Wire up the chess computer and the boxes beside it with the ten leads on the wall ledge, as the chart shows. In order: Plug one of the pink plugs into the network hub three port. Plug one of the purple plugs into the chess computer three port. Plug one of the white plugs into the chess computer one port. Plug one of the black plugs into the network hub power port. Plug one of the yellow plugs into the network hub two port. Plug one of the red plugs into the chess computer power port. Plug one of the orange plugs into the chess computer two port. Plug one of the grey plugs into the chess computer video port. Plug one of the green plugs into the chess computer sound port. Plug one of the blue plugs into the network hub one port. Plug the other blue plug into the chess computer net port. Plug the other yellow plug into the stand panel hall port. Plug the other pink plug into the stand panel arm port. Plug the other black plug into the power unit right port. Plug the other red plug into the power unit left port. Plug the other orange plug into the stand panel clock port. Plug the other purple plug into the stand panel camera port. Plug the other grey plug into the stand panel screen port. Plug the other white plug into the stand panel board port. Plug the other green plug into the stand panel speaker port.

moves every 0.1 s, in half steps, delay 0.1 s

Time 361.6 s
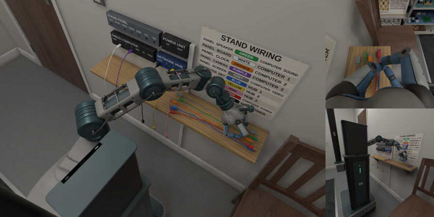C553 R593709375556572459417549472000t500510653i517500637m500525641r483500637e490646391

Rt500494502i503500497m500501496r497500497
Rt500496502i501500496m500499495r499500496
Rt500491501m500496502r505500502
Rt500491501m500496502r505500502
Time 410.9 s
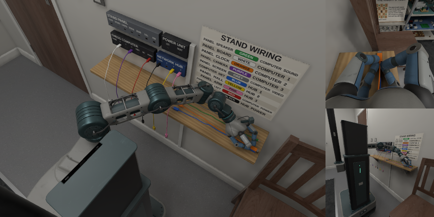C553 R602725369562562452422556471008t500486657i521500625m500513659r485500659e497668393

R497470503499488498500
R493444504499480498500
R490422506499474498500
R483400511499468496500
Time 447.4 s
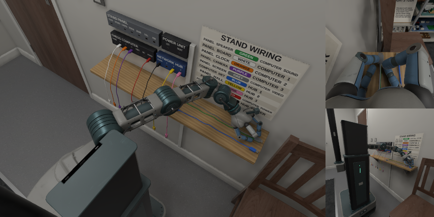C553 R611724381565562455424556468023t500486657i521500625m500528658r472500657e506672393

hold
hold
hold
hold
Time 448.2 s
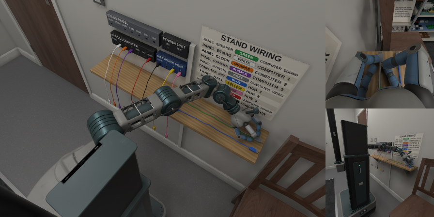C553 R611724382564562454424556468020t500486657i521500625m500525658r476500658e506673393

Rm500493499r507500499
Rr505500499
hold
hold
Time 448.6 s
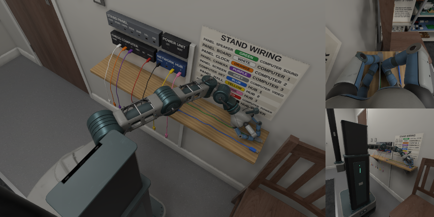C553 R611724382564562454424556468013t500486657i521500625m500518657r482500658e506673393

hold
hold
R500504500
R500508500
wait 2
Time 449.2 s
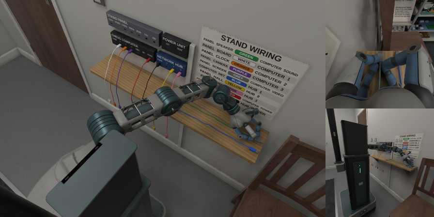C553 R611725382564562454424556468013t500486657i521500625m500518657r482500658e506673393

hold
Rm500494500r506500500
hold
Rm500494500r506500500
Rm500493499r507500499
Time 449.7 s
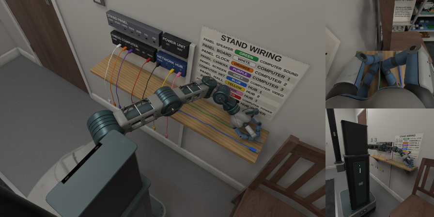C553 R611725382564562454424556468010t500486657i521500625m500515658r485500658e506673393

Rm500492498r508500498
Rm500491497r509500497
hold
hold
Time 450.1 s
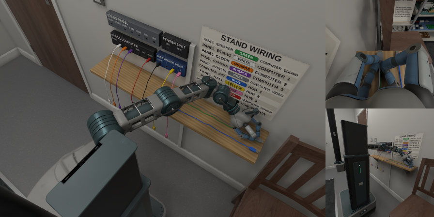C553 R611725382564562454424556468008t500486657i521500625m500514660r486500660e506673393

hold
R500486500500494500500
R500470500499490498500e474470509
R496446501499482498500
R496426501499474498500
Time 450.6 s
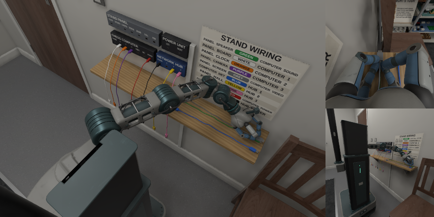C553 R611721382567561457426556464008t500486657i521500625m500514660r486500660e502667394

R488402502497468497500
R482388507499464496500
R476384512499462496500
R467386517499464496500
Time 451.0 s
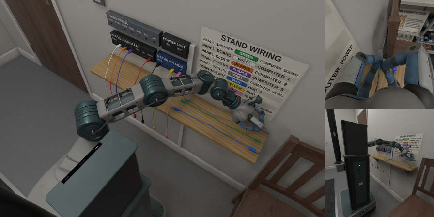C553 R609703384576559472436557448008t500486657i521500625m500514660r486500660e491654391

R459390526499464496500
R452392533500464497500
R446396535500464497500
R442402540502464496500
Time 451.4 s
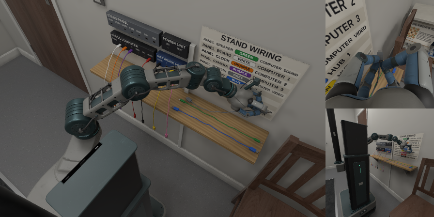C553 R599676391583556495457558431008t500486657i521500625m500514660r486500660e472634384

R439408546502466496500
R435414547500466497500
R429420552502464499500
R427424553503466497500
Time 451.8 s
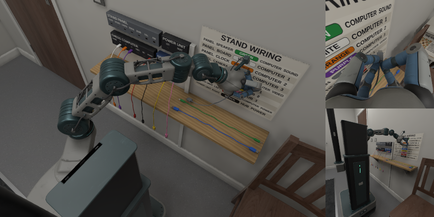C553 R587658400584553514475560423008t500486657i521500625m500514660r486500660e462626380

R425428557503466497500
R422434563502464499500
R419442562502464499500
R416450565503464497500
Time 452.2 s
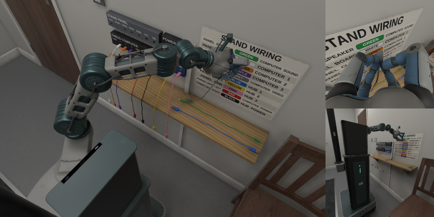C553 R569641415577550539500561421008t500486657i521500625m500514660r486500660e447617377

R416458565503464497500
R418464564503464497500
R422472563503466500500
R425480560503468500500
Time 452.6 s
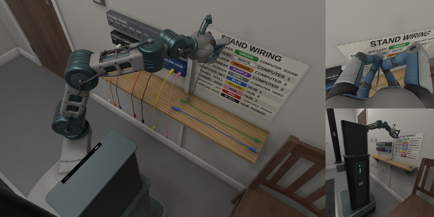C553 R550632430566547558522562424008t500486657i521500625m500514660r486500660e440614376

R439488551503472500500e493504498
R451492541503476500500
R466496528503482500500
R481498518503490500500
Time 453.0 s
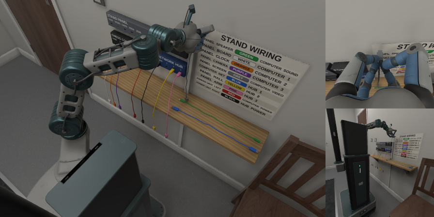C553 R537629440554546570536563431008t500486657i521500625m500514660r486500660e439614376

R490484506500494500500
R493466498
R489464481
R479472468501500502500
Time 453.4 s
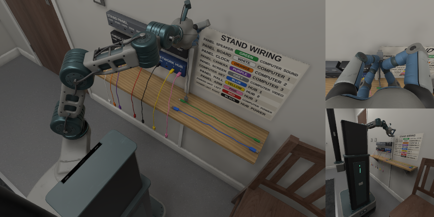C553 R534624441552546572539563433008t500486657i521500625m500514660r486500660e439613375

R467484454
R462494446
R457498442
R454500442
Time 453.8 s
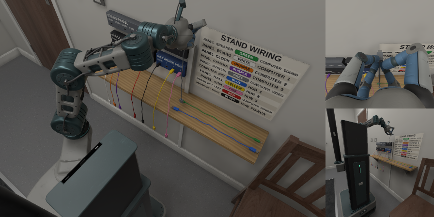C553 R528622432552545572539563433008t500486657i521500625m500514660r486500660e434611372

R448502447
R442502452
R431500461
R425500466
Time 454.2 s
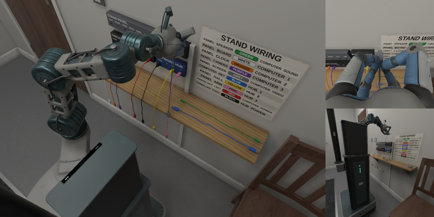C553 R515622420552545573539563433008t500486657i521500625m500514660r486500660e420608370

R417508476
R413516489
R412530511497500503500
R416542531495498504500
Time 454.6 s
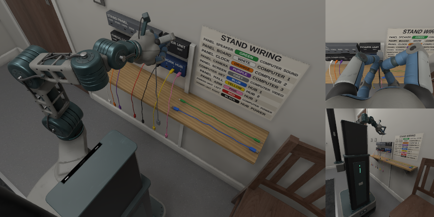C553 R497624416552545573539563433008t500486657i521500625m500514660r486500660e402607373

R416554549494498505500
R412562560
R403564568494500502500
R397564570493500504500
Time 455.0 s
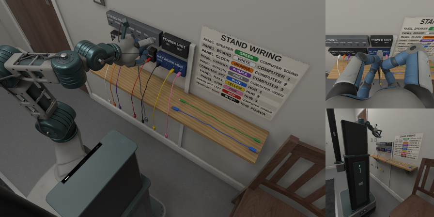C553 R481634426550548572538563432008t500486657i521500625m500514660r486500660e385609373

R400566568494500505500e432518400
R406566563494500505500
R415566558494500502500
R427564559494500502500
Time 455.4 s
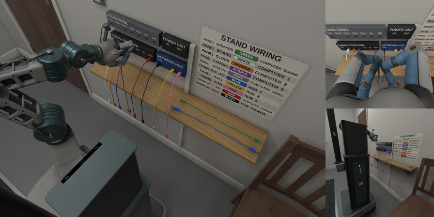C553 R458650442548553570537561430008t500486657i521500625m500514660r486500660e372612350

R442564562494500502500
R458564569494500502500
R476566575
R489566574497500503500
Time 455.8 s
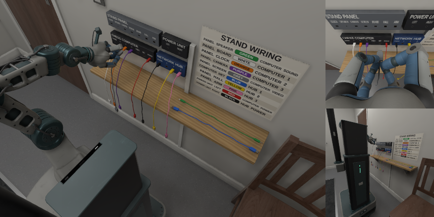C553 R448664455546556568536559427008t500486657i521500625m500514660r486500660e383608353

R501564570495500504500
R511564566495500504500
R520566561497498503500
R528566555497498503500
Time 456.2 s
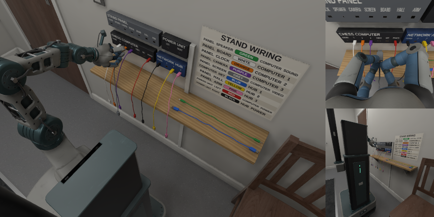C553 R448678470545560566534557425008t500486657i521500625m500513660r486500660e392608370

R532558551497498503500
R535550549497500503500
R533536546500500503500
R529524541
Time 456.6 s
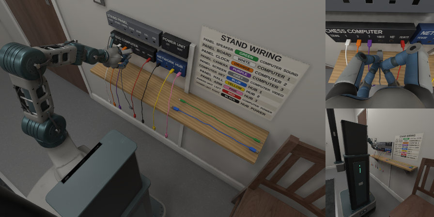C553 R455690480544563565534555424008t500486657i521500625m500513660r486500660e401611385

R520512527
R513504515500500500500
hold
hold
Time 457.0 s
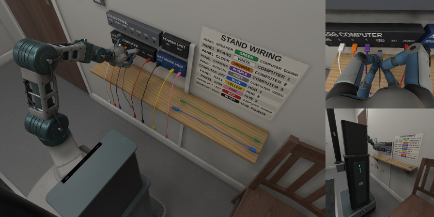C553 R459693485543563565534555424008t500486657i521500625m500513660r486500660e404612389

hold
hold
hold
hold
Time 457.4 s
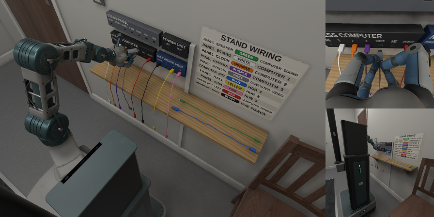C553 R459693485543563565534555424008t500486657i521500625m500514660r486500660e404612389

hold
hold
hold
hold
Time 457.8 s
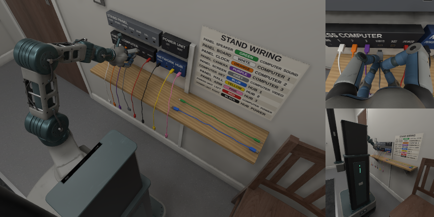C553 R459693485543563565534555424008t500486657i521500625m500514660r486500660e404612389

hold
hold
hold
hold
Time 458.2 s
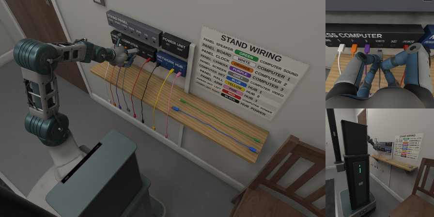C553 R459693485543563565534555424008t500486657i521500625m500514660r486500660e404612389

hold
hold
hold
hold
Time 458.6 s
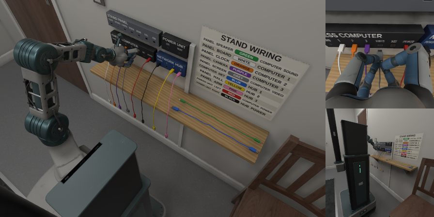C553 R459693485543563565534555424008t500486657i521500625m500514660r486500660e404612389

hold
hold
hold
hold
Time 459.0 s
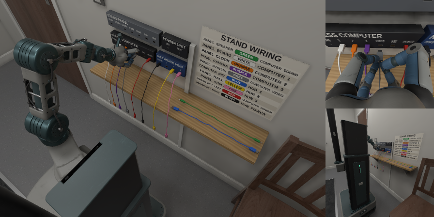C553 R459693485543563565534555424008t500486657i521500625m500514660r486500660e404612389

hold
hold
hold
hold
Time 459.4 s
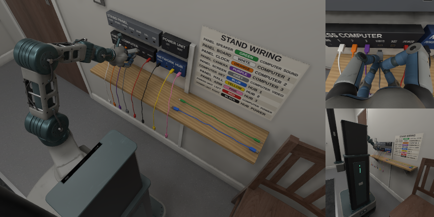C553 R459693485543563565534555424008t500486657i521500625m500514660r486500660e404612389

hold
hold
hold
hold
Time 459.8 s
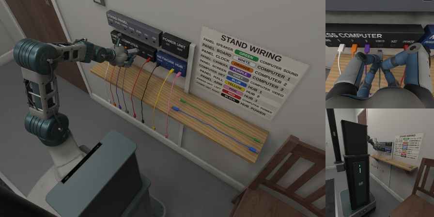C553 R459693485543563565534555424008t500486657i521500625m500514660r486500660e404612389

hold
hold
R503500503
R504500507
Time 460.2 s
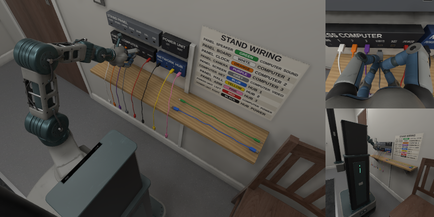C553 R459693485543563565534555424008t500486657i521500625m500514660r486500660e404612389

R506500510498502501500
R509500511
R510500512500502503500
R507500512
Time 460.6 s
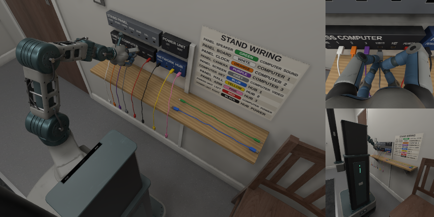C553 R461693487543564564532555423008t500486657i521500625m500514660r486500660e405613392

R506498510
R505500509
R506500508
R508498509500500500500
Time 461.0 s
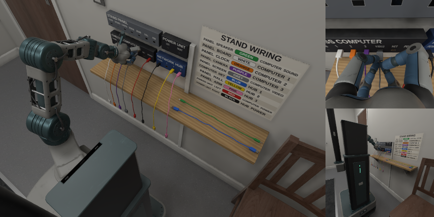C553 R462693489543564564532555423008t500486657i521500625m500513660r486500660e406614393

R508498509
R509498511
hold
R506496508
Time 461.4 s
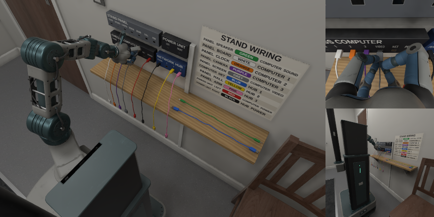C553 R462693490542565563531555423009t500486657i521500625m500514660r486500660e407614394

Rt500500501
hold
hold
hold
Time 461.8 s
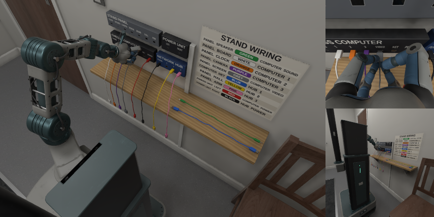C553 R462693490542565563531555423009t500486658i521500625m500514660r486500660e407614394

hold
hold
hold
hold
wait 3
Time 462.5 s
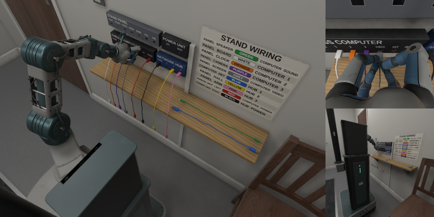C553 R462693490542565563531555423009t500486658i521500625m500514660r486500660e407614394

hold
hold
hold
hold
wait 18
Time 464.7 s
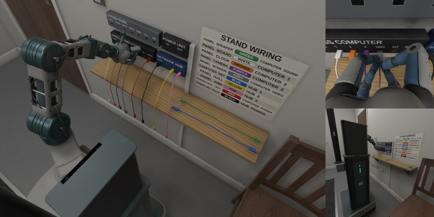C553 R462693490542565563531555423009t500486658i521500625m500514660r486500660e407614394

hold
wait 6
R504496502
R499496496
R495500491
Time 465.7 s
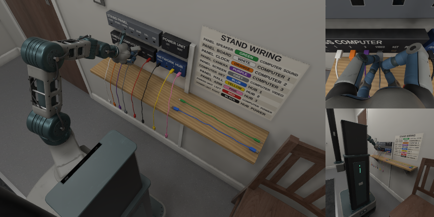C553 R462693490543565563531555423009t500486658i521500625m500514660r486500660e406613393

R493502488t500500499
hold
R497500497t500501498
hold
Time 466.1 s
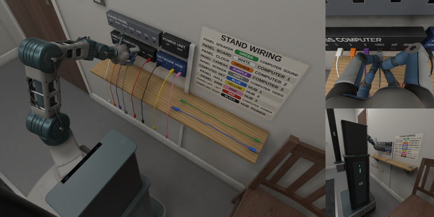C553 R461693488543564564531556423009t500486657i521500625m500514660r486500660e406613392

hold
Rt500500501
hold
hold
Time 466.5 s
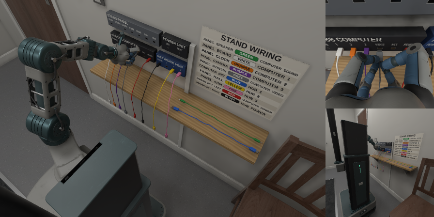C553 R461693488543564564531555423008t500487657i521500625m500514660r486500660e405613392

R499498498494500505500
R499498496489502512500
R499496496486502514500
R499496498487502513500
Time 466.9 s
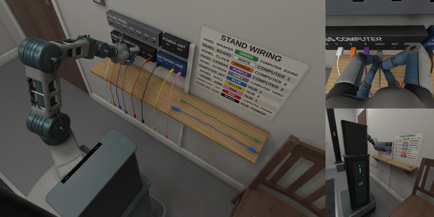C553 R461693487540570560528553420008t500487657i521500625m500514660r486500660e406613392

R499498498
R499500498497500503500
hold
hold
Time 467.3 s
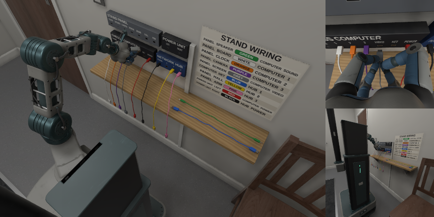C553 R460693487537574556525550417008t500487657i521500625m500514660r486500660e407613392

hold
hold
hold
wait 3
R503500503
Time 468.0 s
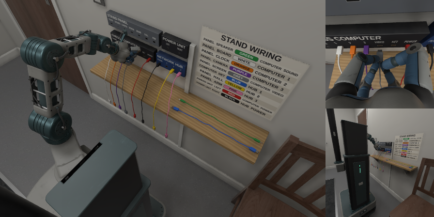C553 R460693487537574556525550417008t500487657i521500625m500514660r486500660e407613392

R507500505501498502500
R508500506503498503500
R509498508503498503500
R506498510
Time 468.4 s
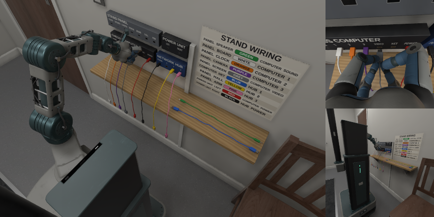C553 R462693488535574558525552418008t500487657i521500625m500514660r486500660e409613393

R508500509
R506500508
R505500506
R504500507
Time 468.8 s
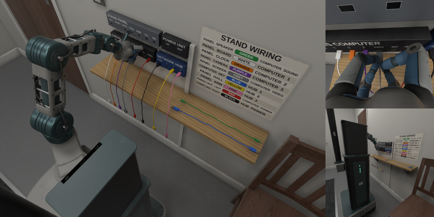C553 R463693490535574558525552418008t500487657i521500625m500514660r486500660e410614395

R504500507
hold
hold
hold
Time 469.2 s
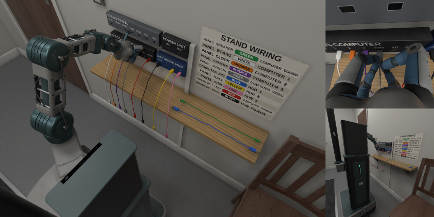C553 R463693490534574557525552418008t500487657i521500625m500514660r486500660e410614395

R505498506
R508498509
R510500512
R513500515
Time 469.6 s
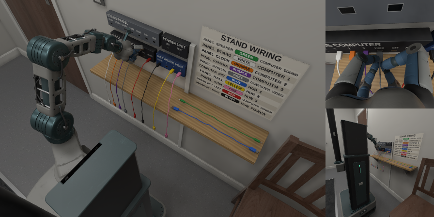C553 R463693491534575557525551418009t500487657i521500625m500514660r486500660e411614396

R514498517
R518498519t500499501
R517498517
R516498516t500499501
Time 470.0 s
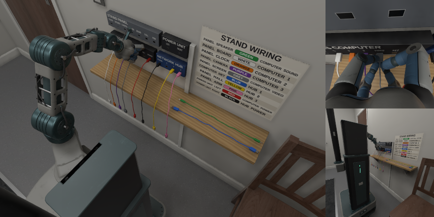C553 R464693492534575557525551418009t500486658i521500625m500515660r485500660e412615397

hold
R514500514t500499500
R509500508
R504500502
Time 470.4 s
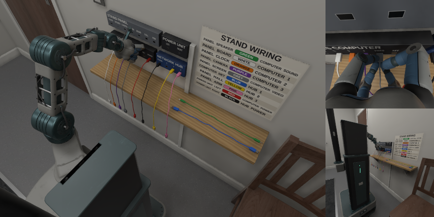C553 R464693492534575557525551418010t500486658i521500625m500515660r485500660e412615397

R502500499t500501500
R499500496t500502499
R499500496502500499500t500503499
Rt500503498
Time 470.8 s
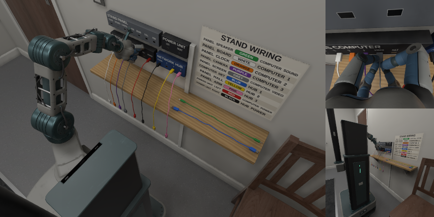C553 R464693492535574558526552419009t500486657i521500625m500514660r486500660e411614396

hold
R499500498
hold
hold
Rt500498502m500506500r494500500
